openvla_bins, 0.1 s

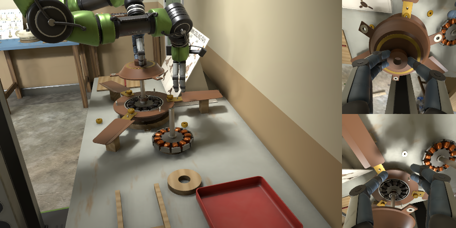R 34 -103 1029, 3 89 45, -14 45 -88, 48, tips 0 -33 146, 12 32 146, -12 32 147. L -107 -191 1060, 4 88 48, 18 47 -87, 33, tips 0 24 144, 12 -25 147, -12 -26 147. Base. Camera 526, -4 -89 -45

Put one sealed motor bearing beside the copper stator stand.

125 126 129 127 127 126 98 128 128 128 128 128 128 128 128 128 127 122 142 129 123 126 36 128 128 128 128 128 128 128 128 128 128 128 128
